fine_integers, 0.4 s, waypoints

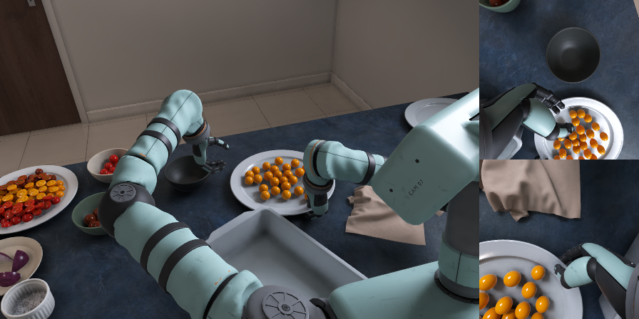R 519 17 30, 77 15 -62, -60 -12 -79, 0, tips 17 51 95, 18 60 106, 3 58 109. L 648 191 126, 34 -79 -51, 21 -47 86, 29, tips 13 -19 104, 18 -60 106, 4 -60 105. Camera -182 320 712, 79 -16 -58, -24 -97 -6
51905,1702,3035,-18087,14875,-7276,0,1734,5055,9475,1812,6024,10639,261,5786,10940,64766,19093,12594,20749,4365,2456,2865,1303,-1897,10413,1772,-6021,10558,351,-6023,10507

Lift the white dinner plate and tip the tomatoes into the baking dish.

51469,1636,3075,-18115,14904,-7257,213,1716,4646,9595,1815,6324,10653,259,6047,10909,64754,19086,12587,20748,4364,2459,2855,1313,-1873,10415,1766,-6064,10528,354,-5982,10522
